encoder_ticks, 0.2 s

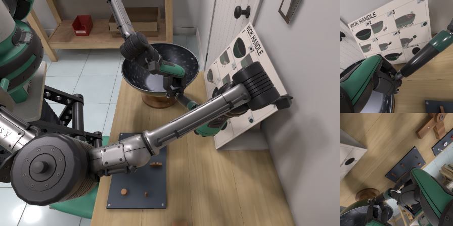R joints 73 53 -56 67 99 -111 121, 509 -301 228, -4 86 -51, -38 -48 -79, 0, tips 15 41 123, 17 51 125, 6 45 63, -10 43 56, -22 41 50. L joints 105 -1 -114 86 60 -62 113, 499 -153 147, 4 -21 -98, -99 -11 -1, 0, tips 16 -38 122, 16 -54 125, 6 -45 63, -10 -44 55, -22 -42 50. Torso joints 303. Base. Camera 341 -603 646, 17 60 -78, 96 -29 -1
2883,2647,1415,2813,3175,781,3421,0,15,41,123,17,51,125,6,45,63,-10,43,56,-22,41,50,3240,2032,745,3029,2729,1345,3330,0,16,-38,122,16,-54,125,6,-45,63,-10,-44,55,-22,-42,50,303,0,0,2048

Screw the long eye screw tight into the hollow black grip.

2883,2647,1415,2814,3175,781,3421,0,15,35,123,16,59,125,6,45,65,-10,42,57,-22,40,51,3239,2033,746,3027,2734,1348,3325,0,19,-70,106,23,-23,107,6,-45,63,-10,-44,55,-21,-42,51,303,0,0,2048
